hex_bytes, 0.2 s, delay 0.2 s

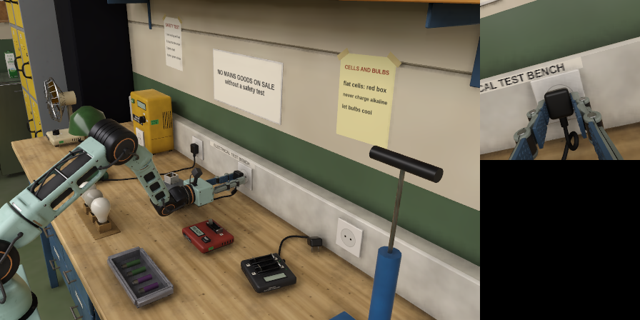R -15 613 1340, 80 -2 60, 60 0 -80, 36. Camera 697, 0 37 93, 100 0 0

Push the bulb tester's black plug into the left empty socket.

8008018007F98067F3CFB
